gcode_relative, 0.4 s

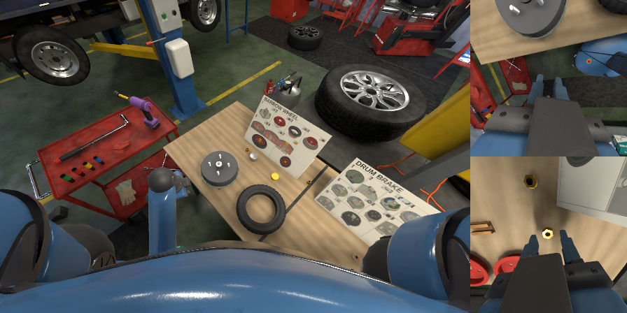R 50 -731 54, -1 0 -100, 83 -56 -1, 45. L 354 220 219, 26 -1 -97, -90 -36 -23, 23. Base. Camera 99 2 892, 53 2 -85, 3 -100 0

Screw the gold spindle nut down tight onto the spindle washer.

T1 G91 G1 X-5.4 Y-3.2 Z-12.1 A-0.2 B-0.3 C0.3 S45.5
